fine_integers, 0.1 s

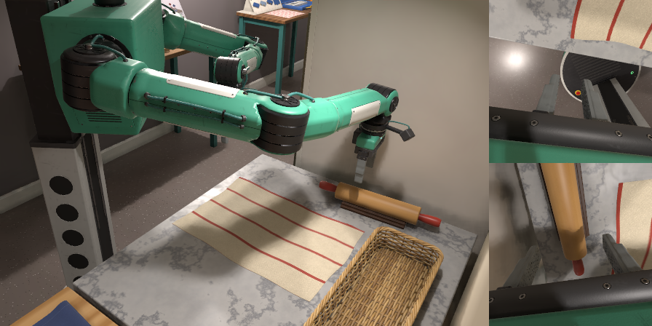R 727 -80 123, 0 0 -100, -51 -86 0, 85. L 345 71 135, 1 1 -100, -57 -82 -1, 30. Camera 399 -1082 726, 0 86 -51, 100 2 3
72668,-8022,12263,-30262,8304,62,8500,34548,7059,13507,-29896,9381,-76,3042

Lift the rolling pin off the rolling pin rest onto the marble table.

75325,-9643,9638,-30258,8301,40,8500,34598,7067,13490,-29896,9375,-75,3042
